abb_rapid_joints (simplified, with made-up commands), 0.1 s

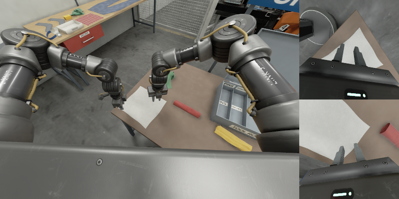R joints 96 0 -120 94 -59 4 -9, 479 -29 923, 0 0 -100, 22 -98 0, 30. L joints 92 26 -117 116 -66 -10 91, 431 193 909, 0 0 -100, 100 6 0, 30. Torso joints 813. Base. Head 2 58. Camera 119 3 1494, 53 2 -85, 4 -100 0
T_ROB_R: MoveAbsJ [96.2,-0.1,-120.1,94.3,-59.3,4.0,-8.7], v10, fine, tool0;
T_ROB_R: g_MoveTo 30.4;
T_ROB_L: MoveAbsJ [91.5,26.4,-117.0,116.3,-65.5,-10.0,90.9], v10, fine, tool0;
T_ROB_L: g_MoveTo 30.1;
Set_torso [813.0];
Set_base [0.0,0.0,0.0];
Set_head [2.1,58.0];

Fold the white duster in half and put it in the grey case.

T_ROB_R: MoveAbsJ [95.7,-1.1,-121.6,94.7,-57.7,3.2,-16.4], v60, fine, tool0;
T_ROB_L: MoveAbsJ [91.5,24.2,-118.0,110.5,-63.7,-7.8,79.1], v300, fine, tool0;
Set_torso [815.5];
Set_head [2.2,58.1];
